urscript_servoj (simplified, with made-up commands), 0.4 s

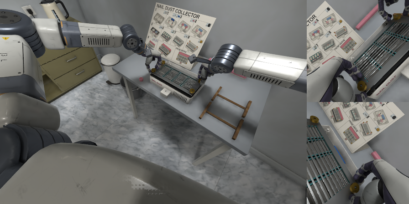R joints 97 24 -104 94 59 -62 71, 622 -25 95, 1 0 -100, 98 18 1, 35, tips 15 22 124, 24 72 125, 7 72 125, -10 41 65, -22 39 59. L joints 105 55 -116 99 85 -38 18, 609 235 97, 2 -1 -100, -87 49 -2, 34, tips 15 -22 124, 24 -72 126, 7 -72 125, -10 -41 64, -22 -40 58. Torso joints 598. Base. Head 23 54. Camera 117 28 520, 54 23 -81, 39 -92 0
right: servoj([1.6901, 0.4120, -1.8174, 1.6353, 1.0354, -1.0772, 1.2376])
right: rq_move(162)
right: set_thumb([0.015, 0.022, 0.124])
right: set_index([0.024, 0.072, 0.125])
right: set_middle([0.007, 0.072, 0.125])
right: set_ring([-0.010, 0.041, 0.065])
right: set_little([-0.022, 0.039, 0.059])
left: servoj([1.8402, 0.9546, -2.0246, 1.7259, 1.4913, -0.6713, 0.3224])
left: rq_move(164)
left: set_thumb([0.015, -0.022, 0.124])
left: set_index([0.024, -0.072, 0.126])
left: set_middle([0.007, -0.072, 0.125])
left: set_ring([-0.010, -0.041, 0.064])
left: set_little([-0.022, -0.040, 0.058])
set_torso([0.598])
set_base([0.000, 0.000, 0.0000])
set_head([0.3984, 0.9486])

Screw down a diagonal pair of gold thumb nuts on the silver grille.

right: servoj([1.6832, 0.4925, -1.8282, 1.5502, 1.4133, -0.7447, 0.4263])
right: rq_move(164)
right: set_thumb([0.014, 0.021, 0.124])
right: set_index([0.024, 0.071, 0.125])
right: set_middle([0.007, 0.071, 0.125])
right: set_ring([-0.010, 0.041, 0.066])
right: set_little([-0.021, 0.039, 0.059])
left: servoj([1.6902, 0.9148, -1.8182, 1.8396, 0.9901, -1.0681, 1.1685])
left: rq_move(165)
left: set_thumb([0.015, -0.023, 0.124])
left: set_index([0.024, -0.071, 0.126])
left: set_middle([0.007, -0.071, 0.125])
left: set_ring([-0.010, -0.040, 0.066])
left: set_little([-0.021, -0.039, 0.060])
set_base([0.000, 0.000, 0.0003])
